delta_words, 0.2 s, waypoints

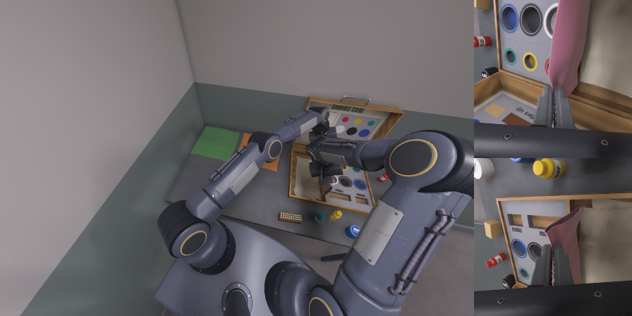R 403 620 321, 52 84 -12, -82 54 20, 3. L 448 623 499, 51 85 -13, -83 52 20, 2. Base. Head 26 54. Camera 774, 0 81 58, 100 0 0

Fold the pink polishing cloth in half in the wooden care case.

R left 1 away 1 open 3 L left 2 tipaway 0 close 2 B500500500
